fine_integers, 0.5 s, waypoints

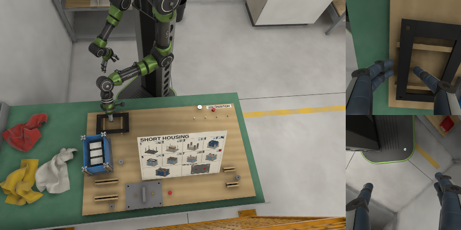R 128 -222 685, 0 0 -100, 100 0 0, 126, tips 0 -75 146, 12 74 147, -12 74 147. L 450 172 873, 0 0 -100, 70 71 0, 40, tips 0 29 145, 12 -28 146, -12 -28 146. Base. Camera 691 721 2075, -36 -21 -91, -63 77 7
12815,-22213,68528,22208,22219,14,12610,0,-7488,14558,1151,7371,14671,-1152,7370,14671,45001,17237,87346,11916,29060,-53,3987,0,2909,14504,1151,-2811,14617,-1151,-2765,14644,0,0,0

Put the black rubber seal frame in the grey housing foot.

12804,-22212,68531,22208,22219,-4,12610,0,-7483,14560,1152,7360,14675,-1151,7360,14675,45000,17238,87351,11916,29059,-53,2484,0,2148,14501,1151,-2068,14613,-1152,-1842,14643,-8,1,0
